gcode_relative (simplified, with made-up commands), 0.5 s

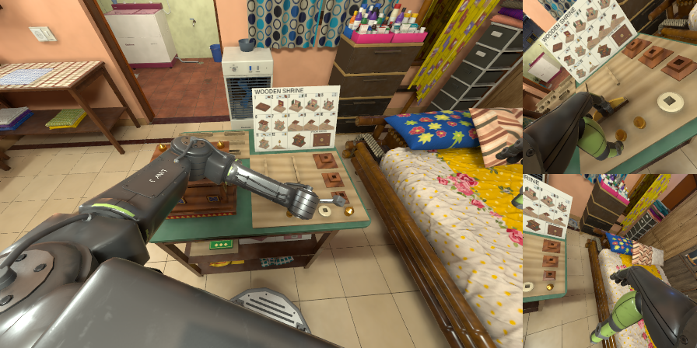R 410 -322 1182, 0 0 -100, 96 -26 0, 96, tips 15 -12 123, 21 106 124, 4 106 125, -13 107 122, -28 104 102. L 454 12 836, 2 -2 -100, -95 -33 -2, 56, tips 15 -12 124, 23 -82 126, 6 -82 125, -10 -40 66, -22 -39 59. Base. Head 18 50. Camera 96 22 1417, 61 20 -77, 31 -95 0

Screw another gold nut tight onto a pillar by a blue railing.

T1 G91 G1 X0.0 Y-0.4 Z-0.1
T2 G91 G1 X0.0 Y-0.2 Z-4.5 A-0.1 B0.1 C3.1 S55.5
